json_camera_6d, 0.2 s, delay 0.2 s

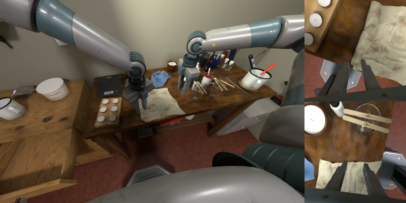R 174 -68 604, 0 63 77, 25 75 -61, 45. L -59 43 546, 0 64 77, 73 -53 44, 32. Base. Head -14 50. Camera 672, 0 -64 -77
{"right": {"position": [0.174, -0.068, 0.604], "rotation": [0.968, -0.194, 0.162, 0.253, 0.750, -0.612], "gripper": 0.045}, "left": {"position": [-0.059, 0.043, 0.546], "rotation": [-0.688, -0.556, 0.466, 0.726, -0.527, 0.442], "gripper": 0.032}, "base": [0.000, 0.000, 0.000], "head": [-0.251, 0.878]}

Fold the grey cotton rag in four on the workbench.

{"right": {"position": [0.169, -0.106, 0.614], "rotation": [0.970, -0.188, 0.157, 0.245, 0.751, -0.613], "gripper": 0.045}, "left": {"position": [-0.061, 0.028, 0.549], "rotation": [-0.403, -0.701, 0.588, 0.915, -0.312, 0.255], "gripper": 0.034}, "base": [0.000, 0.000, 0.000], "head": [-0.251, 0.877]}
